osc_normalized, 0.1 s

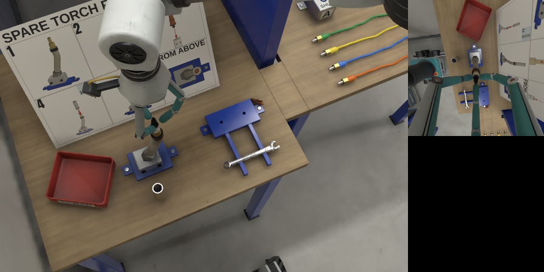R 526 89 209, 0 0 -100, 83 -56 0, 18, tips 0 -15 200, 14 8 200, -14 8 199. Camera 183 125 980, 34 -14 -93, -35 -94 1

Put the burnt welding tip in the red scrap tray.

[-0.007, -0.003, 0.001, 0.000, 0.000, -0.332, 0.79, 0.000, 0.000, 0.000, 0.000, 0.000, 0.000, 0.000, 0.000, 0.000]
